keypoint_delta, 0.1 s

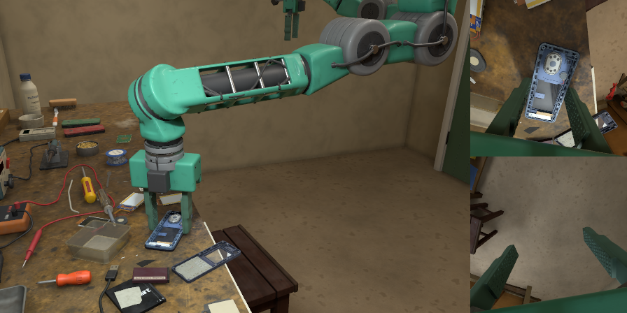R 220 154 1653, 0 100 0, 37 0 93, 104. L -116 391 633, 0 100 1, 98 0 -19, 52. Base. Camera 1160, 0 37 93, 100 0 0

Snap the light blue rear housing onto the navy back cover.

R500500500 L500500500513500497487500502 B500500500
